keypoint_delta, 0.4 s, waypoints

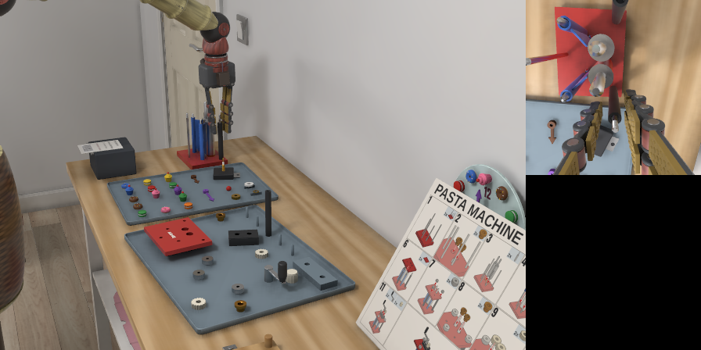R -130 627 1954, 1 100 1, 87 -2 49, 26. Base. Camera 745, 0 37 93, 100 1 0

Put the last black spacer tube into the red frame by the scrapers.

R501441494500499500500499500 B500500500
